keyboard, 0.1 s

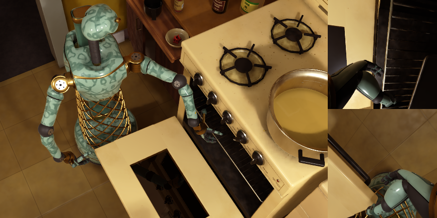R -317 2070 913, 84 24 49, -21 97 -12, 69, tips 13 -2 104, 18 81 106, 3 80 105. L 361 1883 956, 95 30 -13, 30 -95 -2, 60, tips 12 -3 104, 18 -75 105, 3 -76 105. Camera 2097, 4 86 51, 100 -4 0

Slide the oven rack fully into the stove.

L> d4 w3 x2
